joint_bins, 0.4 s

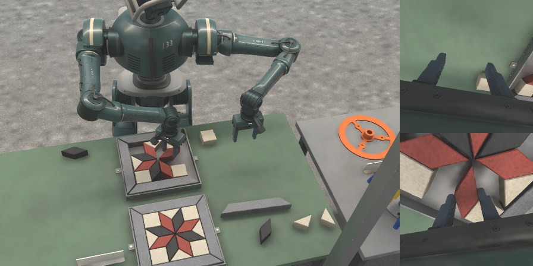R joints 86 0 -112 101 -99 69 -41, 312 67 53, 0 0 -100, -58 -81 0, 40. L joints 62 86 -70 126 -96 85 49, 330 360 152, 0 0 -100, 16 -99 0, 70. Torso joints 427. Base. Camera 1531 1 1584, -65 10 -76, 8 100 6

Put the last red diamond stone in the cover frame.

128 128 128 127 128 128 127 127 128 128 128 128 128 128 128 162 128 128 128 128
